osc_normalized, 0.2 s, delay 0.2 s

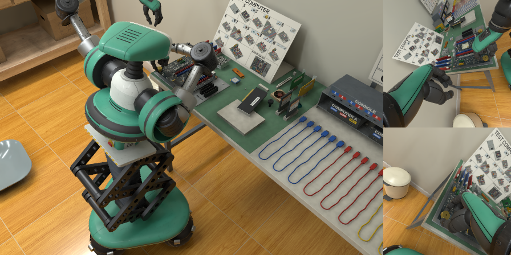R 357 201 887, -1 1 -100, 100 3 -1, 7, tips 16 32 124, 16 64 126, 7 45 63, -10 43 56, -22 42 50. L 456 365 1025, 1 0 -100, -49 87 0, 13, tips 15 -33 125, 24 -61 126, 7 -61 126, -10 -41 66, -21 -39 59. Base. Camera -416 -951 1964, 44 51 -74, 76 -65 -1

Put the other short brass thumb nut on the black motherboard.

[0.001, -0.003, 0.017, 0.006, 0.000, 0.066, 0.84, -0.007, -0.058, 0.016, -0.004, 0.075, 0.018, 0.000, 0.000, 0.000, 0.000, 0.000, 0.000, 0.000, 0.000, 0.000, 0.000, 0.000, 0.000, 0.000, 0.000, 0.000, 0.71, 0.000, 0.000, 0.000, 0.000, 0.000, 0.000, 0.000, 0.000, 0.000, 0.000, 0.000, 0.000, 0.000, 0.000, 0.000, 0.000, 0.000, 0.000]
